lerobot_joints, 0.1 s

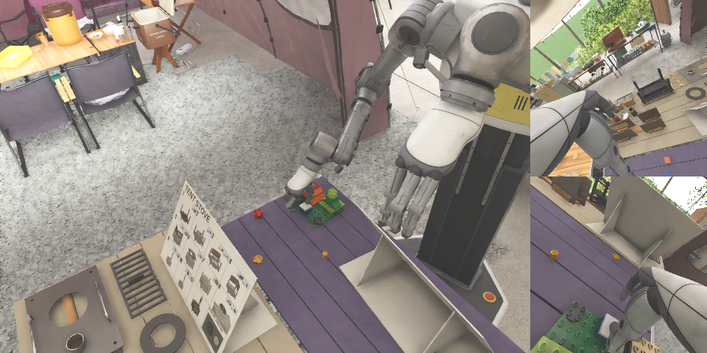R joints -27 33 -15 112 0 -44 41, 363 -417 47, 2 2 -100, 98 -20 2, 27, tips 15 21 123, 16 81 124, 7 47 77, -11 44 69. L joints 91 44 -59 109 66 -97 80, 659 45 623, 0 0 -100, -100 0 0, 104, tips 9 10 133, 25 -112 135, 7 -113 135, -11 -113 131. Torso joints 841. Base. Camera 1090 191 1057, -51 -54 -67, -68 73 -7
{"right_j1.pos": -26.9, "right_j2.pos": 33.4, "right_j3.pos": -15.1, "right_j4.pos": 111.7, "right_j5.pos": -0.1, "right_j6.pos": -43.6, "right_j7.pos": 41.3, "right_grip.pos": 26, "right_thumb_x.pos": 14.8, "right_thumb_y.pos": 21.0, "right_thumb_z.pos": 122.9, "right_index_x.pos": 16.5, "right_index_y.pos": 80.6, "right_index_z.pos": 123.9, "right_middle_x.pos": 6.9, "right_middle_y.pos": 47.3, "right_middle_z.pos": 77.0, "right_ring_x.pos": -10.5, "right_ring_y.pos": 44.2, "right_ring_z.pos": 68.7, "left_j1.pos": 91.1, "left_j2.pos": 44.4, "left_j3.pos": -59.5, "left_j4.pos": 109.5, "left_j5.pos": 66.4, "left_j6.pos": -97.0, "left_j7.pos": 80.0, "left_grip.pos": 100, "left_thumb_x.pos": 8.8, "left_thumb_y.pos": 9.9, "left_thumb_z.pos": 133.1, "left_index_x.pos": 24.9, "left_index_y.pos": -112.4, "left_index_z.pos": 134.9, "left_middle_x.pos": 6.5, "left_middle_y.pos": -112.6, "left_middle_z.pos": 135.3, "left_ring_x.pos": -11.3, "left_ring_y.pos": -113.2, "left_ring_z.pos": 131.3, "t1.pos": 840.8, "forward.pos": 0.0, "left.pos": 0.0, "turn_left.pos": 0.0}

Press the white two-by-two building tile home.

{"right_j1.pos": -25.0, "right_j2.pos": 33.0, "right_j3.pos": -15.3, "right_j4.pos": 110.3, "right_j5.pos": -0.6, "right_j6.pos": -44.1, "right_j7.pos": 41.0, "right_grip.pos": 38, "right_thumb_x.pos": 12.7, "right_thumb_y.pos": 12.0, "right_thumb_z.pos": 128.9, "right_index_x.pos": 16.5, "right_index_y.pos": 89.6, "right_index_z.pos": 130.0, "right_middle_x.pos": 6.9, "right_middle_y.pos": 47.3, "right_middle_z.pos": 79.1, "right_ring_x.pos": -10.5, "right_ring_y.pos": 43.8, "right_ring_z.pos": 70.5, "left_j1.pos": 91.2, "left_j2.pos": 44.4, "left_j3.pos": -59.4, "left_j4.pos": 109.6, "left_j5.pos": 66.5, "left_j6.pos": -97.1, "left_j7.pos": 80.1, "left_grip.pos": 100, "left_thumb_x.pos": 8.8, "left_thumb_y.pos": 9.9, "left_thumb_z.pos": 133.1, "left_index_x.pos": 24.9, "left_index_y.pos": -112.4, "left_index_z.pos": 134.9, "left_middle_x.pos": 6.5, "left_middle_y.pos": -112.6, "left_middle_z.pos": 135.3, "left_ring_x.pos": -11.3, "left_ring_y.pos": -113.2, "left_ring_z.pos": 131.3, "t1.pos": 840.8, "forward.pos": -0.1, "left.pos": 0.0, "turn_left.pos": 0.0}
